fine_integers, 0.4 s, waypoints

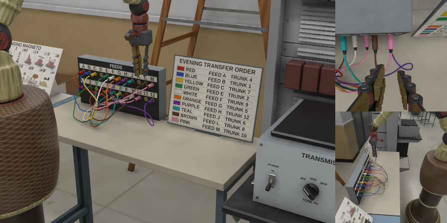R 698 7 253, 2 0 -100, 17 -98 0, 23. Base. Camera -638 -1324 803, 70 62 -36, 66 -75 -1
69795,653,25305,31285,2747,321,2259,0,0,0

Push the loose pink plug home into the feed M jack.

68792,1125,25655,31307,2746,838,6259,2,-1,-1
